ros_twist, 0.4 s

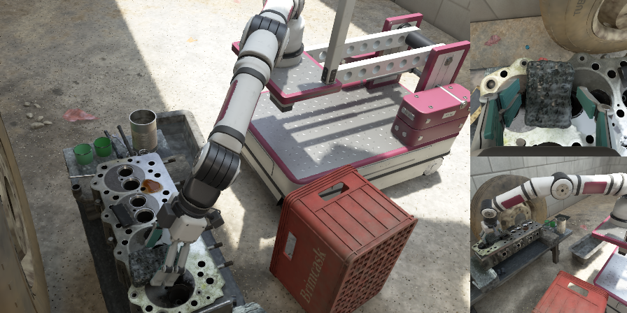R 960 563 517, 48 0 -87, -8 -100 -4, 88. Camera 1094 1075 1263, -37 -65 -66, -90 44 7

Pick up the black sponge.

twist: {linear: {x: 0.000, y: 0.000, z: 0.001}, angular: {x: 0.00, y: 0.00, z: 0.00}}
gripper: {position: 0.043}
